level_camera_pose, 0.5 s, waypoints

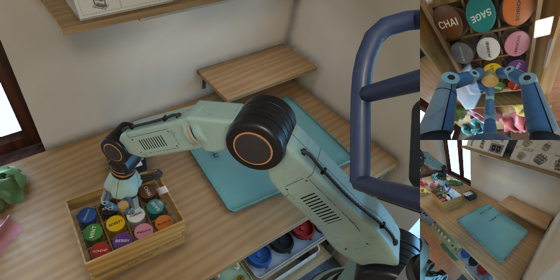R -195 827 556, -11 99 -1, -19 -3 -98, 22, tips 0 -18 145, 16 10 145, -17 10 146. Base. Camera 974, 4 71 71, 100 -5 0
R451707389489599499481497402022t500500500i500500500m500500500 B500500500

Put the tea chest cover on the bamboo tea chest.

R451712389489599500479497402007t500526485i467481474m534481473
